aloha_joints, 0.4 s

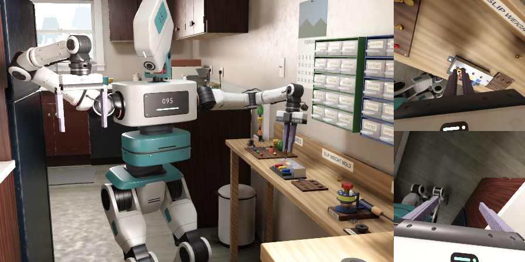R joints 19 121 9 116 -49 101 -153, 280 -383 277, 0 0 -100, 0 -100 0, 128. L joints 123 102 -110 106 -82 98 -68, 328 492 88, 7 -19 -98, 97 25 2, 13. Torso joints 239. Base. Camera 1605 -788 510, -83 53 -19, 54 84 -1
[2.145, 1.772, -1.928, 1.851, -1.432, 1.710, -1.190, 0.10, 0.334, 2.120, 0.162, 2.026, -0.856, 1.763, -2.664, 1.00, 0.239, 0.000, 0.000, 0.000]

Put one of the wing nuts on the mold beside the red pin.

[2.157, 1.797, -1.966, 1.876, -1.442, 1.696, -1.190, 0.00, 0.336, 2.119, 0.160, 2.029, -0.858, 1.762, -2.663, 1.00, 0.239, 0.000, 0.000, 0.000]
